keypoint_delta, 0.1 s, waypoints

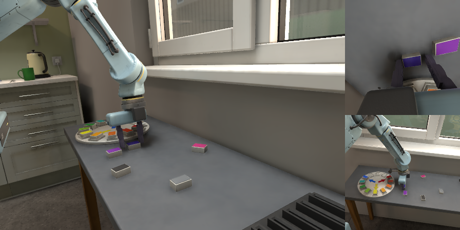R -112 223 641, 6 99 -11, -87 0 -49, 44. Camera 245, -2 24 97, 100 7 0

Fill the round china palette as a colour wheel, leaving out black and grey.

R501499500488501496508500507
